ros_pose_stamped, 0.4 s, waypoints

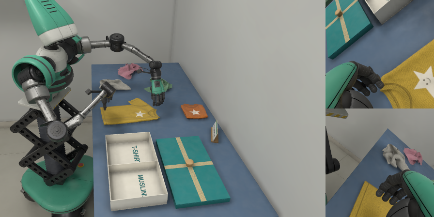R 328 11 101, -7 15 -99, -39 91 16, 47, tips 15 15 125, 21 78 125, 4 77 125, -12 78 122, -28 80 109. L 601 136 97, -8 18 -98, -39 90 19, 46, tips 15 -16 124, 21 -77 125, 4 -78 125, -13 -78 122, -28 -80 109. Base. Camera 823 -1391 990, -9 85 -52, 99 15 7
right_pose: {position: {x: 0.3281, y: 0.0114, z: 0.1006}, orientation: {x: 0.199, y: -0.976, z: -0.081, w: 0.017}}
right_gripper: {position: 0.0473}
right_thumb: {thumb_x: 0.0151, thumb_y: 0.0154, thumb_z: 0.1246}
right_index: {index_x: 0.0207, index_y: 0.0780, index_z: 0.1251}
right_middle: {middle_x: 0.0038, middle_y: 0.0774, middle_z: 0.1250}
right_ring: {ring_x: -0.0125, ring_y: 0.0780, ring_z: 0.1216}
right_little: {little_x: -0.0278, little_y: 0.0804, little_z: 0.1090}
left_pose: {position: {x: 0.6015, y: 0.1360, z: 0.0969}, orientation: {x: 0.200, y: -0.975, z: -0.096, w: 0.021}}
left_gripper: {position: 0.0464}
left_thumb: {thumb_x: 0.0151, thumb_y: -0.0163, thumb_z: 0.1238}
left_index: {index_x: 0.0209, index_y: -0.0774, index_z: 0.1249}
left_middle: {middle_x: 0.0037, middle_y: -0.0782, middle_z: 0.1251}
left_ring: {ring_x: -0.0127, ring_y: -0.0784, ring_z: 0.1219}
left_little: {little_x: -0.0279, little_y: -0.0798, little_z: 0.1094}
base: {forward: 0.0000, left: 0.0000, turn_left: 0.000}

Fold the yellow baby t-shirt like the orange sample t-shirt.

right_pose: {position: {x: 0.2974, y: 0.0854, z: 0.1283}, orientation: {x: 0.200, y: -0.980, z: 0.002, w: -0.001}}
right_gripper: {position: 0.0472}
right_thumb: {thumb_x: 0.0152, thumb_y: 0.0154, thumb_z: 0.1237}
right_index: {index_x: 0.0206, index_y: 0.0781, index_z: 0.1251}
right_middle: {middle_x: 0.0038, middle_y: 0.0774, middle_z: 0.1249}
right_ring: {ring_x: -0.0124, ring_y: 0.0788, ring_z: 0.1216}
right_little: {little_x: -0.0277, little_y: 0.0798, little_z: 0.1089}
left_pose: {position: {x: 0.5648, y: 0.2179, z: 0.1253}, orientation: {x: 0.200, y: -0.980, z: -0.006, w: 0.003}}
left_gripper: {position: 0.0466}
left_thumb: {thumb_x: 0.0152, thumb_y: -0.0161, thumb_z: 0.1238}
left_ring: {ring_x: -0.0126, ring_y: -0.0785, ring_z: 0.1219}
left_little: {little_x: -0.0279, little_y: -0.0800, little_z: 0.1093}
